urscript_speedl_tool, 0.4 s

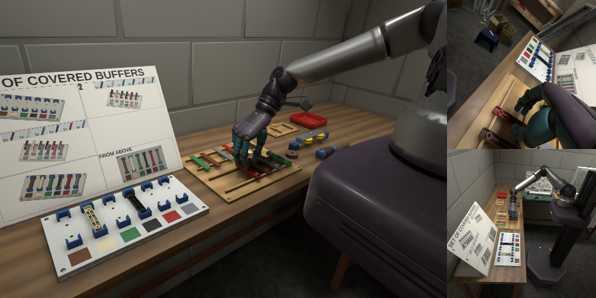R 91 354 645, 0 100 0, -78 0 -63, 22, tips 15 28 124, 24 65 126, 7 66 126, -10 40 66, -21 39 60. Base. Camera 398, 3 45 89, 100 -6 0

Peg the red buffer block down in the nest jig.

speedl(in_tool([0.000, 0.002, 0.045, 0.00, 0.00, 0.00]), a=5)
rq_move(197)
set_thumb([0.000, 0.000, 0.000])
set_index([0.000, 0.000, 0.000])
set_middle([0.000, 0.000, 0.000])
set_ring([0.000, 0.000, 0.000])
set_little([0.000, 0.000, 0.000])
set_base([0.000, 0.000, 0.000])
